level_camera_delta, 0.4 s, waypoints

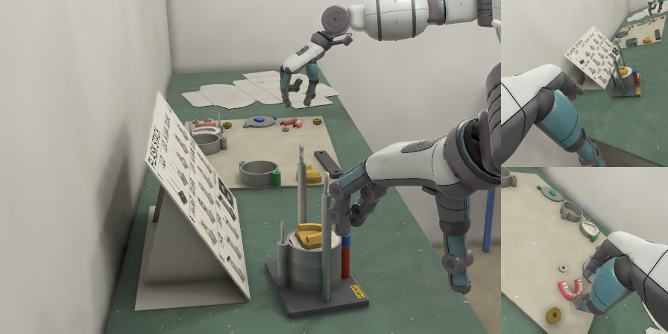R 118 539 1920, -4 100 0, -97 -4 -24, 20, tips 21 31 153, 23 88 155, 8 54 93. L 154 358 669, -4 97 23, 69 19 -70, 119, tips 22 14 152, 30 -130 154, 6 -130 154. Base. Camera 620, -1 36 93, 100 4 0

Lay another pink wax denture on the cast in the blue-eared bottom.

R500506500500500500490t500507499i500489499m500500500 L500500500500500500500 B500500500
